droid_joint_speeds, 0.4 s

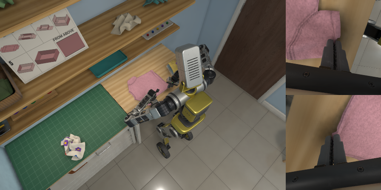R joints 87 41 -127 126 -132 49 -34, 325 -112 801, 17 23 -96, 68 67 28, 4. L joints 33 45 -70 129 -135 90 -14, 281 129 797, 6 -8 -99, -100 -3 -6, 3. Torso joints 421. Base. Camera -327 630 2303, 42 -28 -86, -59 -81 -3

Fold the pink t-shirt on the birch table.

[-0.11, 0.07, 0.07, 0.25, 0.12, 0.26, 0.25, 0.96, -0.11, 0.03, -0.07, 0.33, -0.06, 0.16, 0.25, 0.95, 0.001, 0.000, 0.000, 0.000]
